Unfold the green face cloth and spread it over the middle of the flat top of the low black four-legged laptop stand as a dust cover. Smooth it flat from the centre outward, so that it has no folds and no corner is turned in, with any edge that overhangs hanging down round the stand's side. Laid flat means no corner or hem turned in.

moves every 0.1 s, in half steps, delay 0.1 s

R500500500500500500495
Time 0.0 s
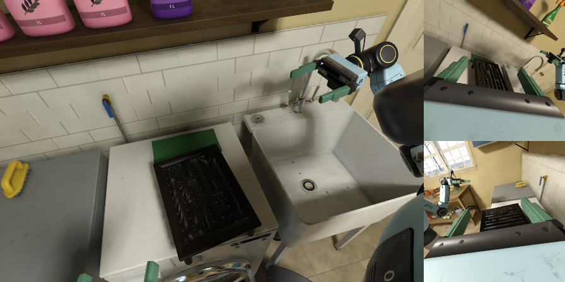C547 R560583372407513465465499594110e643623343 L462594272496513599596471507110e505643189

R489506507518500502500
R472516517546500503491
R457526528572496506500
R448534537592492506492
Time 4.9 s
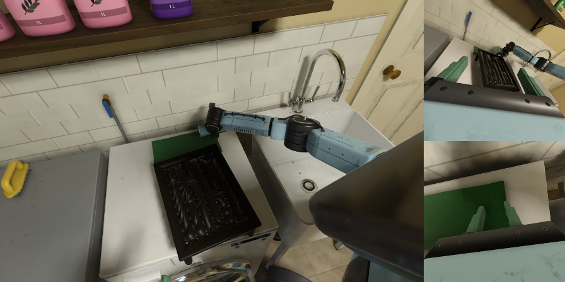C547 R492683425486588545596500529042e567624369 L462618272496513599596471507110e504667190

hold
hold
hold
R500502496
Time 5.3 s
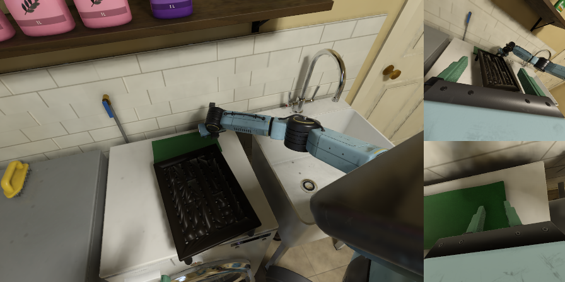C547 R492683425486588545596500529042e567624369 L462618272496513599596471507110e505667189

R501504492
R503504490
R503504490
R503506492
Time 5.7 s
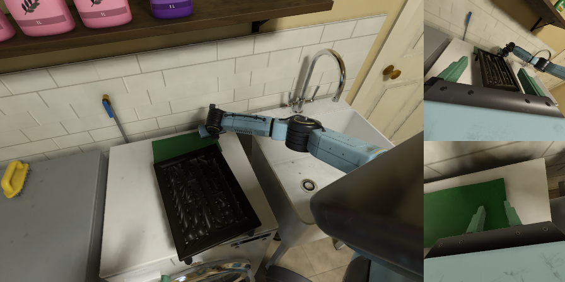C547 R492684423486588545596500529042e568625369 L462618272496513599596471507110e505667189

R501506492
R501504492
R501504492
R501506494
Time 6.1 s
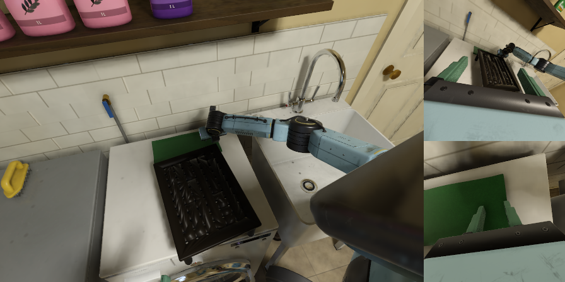C547 R493685421486588545596500529042e569626369 L462618272496513599596471507110e505667189

R500508498
R500510500
R500510500
R500510500
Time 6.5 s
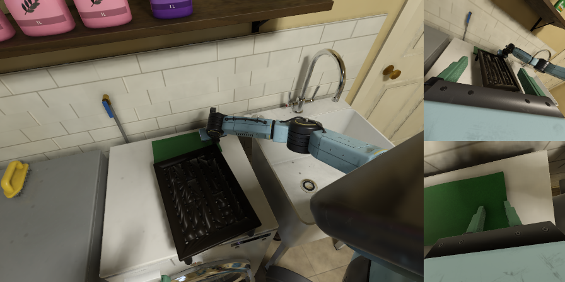C547 R493687421486588545596500529042e569626369 L462618272496513599596471507110e505667189

R500508500
R500508500
R500510500
R500500500
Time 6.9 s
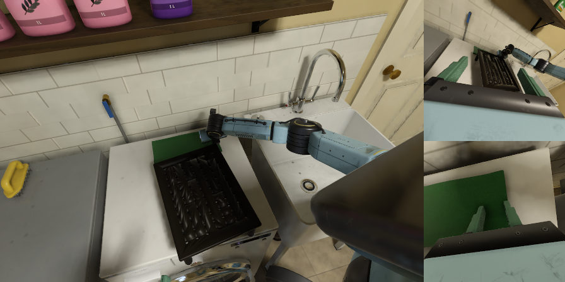C547 R493688421486588545596500529042e569627369 L462618272496513599596471507110e505667189

hold
hold
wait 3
R500502500500500500496
hold
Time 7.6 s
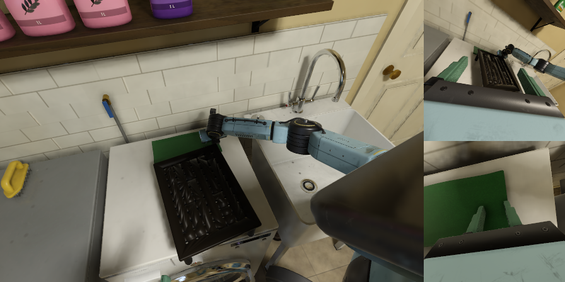C547 R493688421486588545596500529042e569627369 L462618272496513599596471507110e505667189

hold
hold
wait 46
R500502500500500500493
R496502500
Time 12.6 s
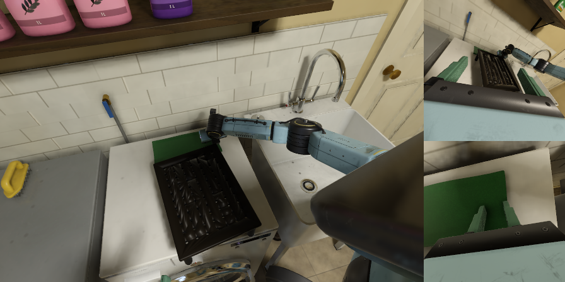C547 R493688421486588545596500529038e569627369 L462618272496513599596471507110e505667189

R492502497500500500490
R488502497500500500490
R488502497500500500490
R486502497500500500490
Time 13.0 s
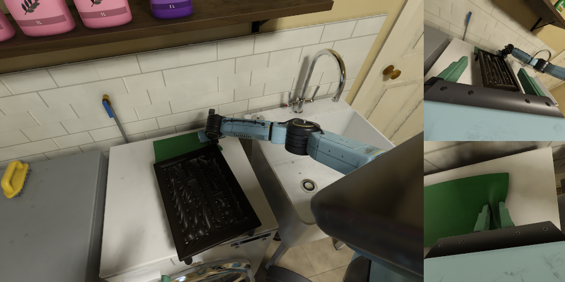C547 R491688420486588545596500529015e567627368 L462618272496513599596471507110e505667189

R488502497500500500493
R488502497500500500494
R488502497
R490502497
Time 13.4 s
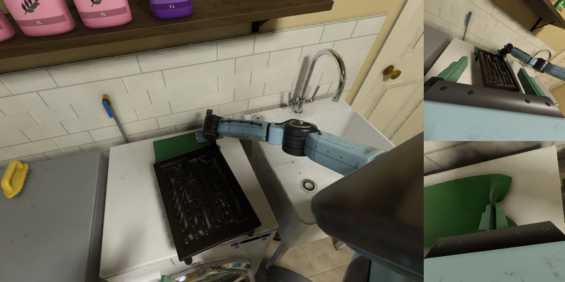C547 R489688419486588545596500529008e565627367 L462618272496513599596471507110e505667189

hold
hold
hold
R498498500 L500494500
R498486500e498484500 L500484500e500484500
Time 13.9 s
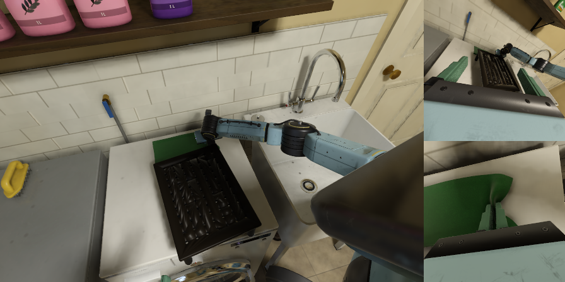C547 R488687419486588545596500529008e564626366 L462618272496513599596471507110e505667189

R498470500e498466500 L500470500e502468500
R500454500e500458500 L500456500e498458500
R502450500e502456502 L500450500e492456501
R500452502e502456502 L500452500e494456501
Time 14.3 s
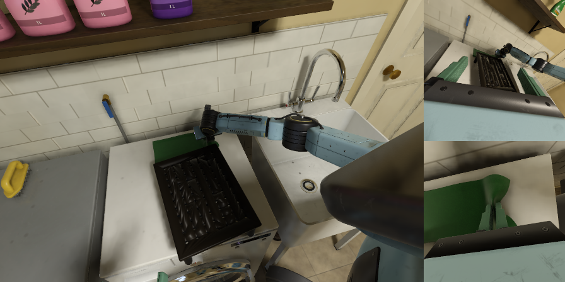C547 R488680419486588545596500529008e564620366 L462610272496513599596471507110e504661190

R500458500e500460500 L500460500e500460500
R500462500e500462500 L500462500e502460500
R500460500e500460500 L500460500e500460500
R500462500e500460500 L500462500e500460500
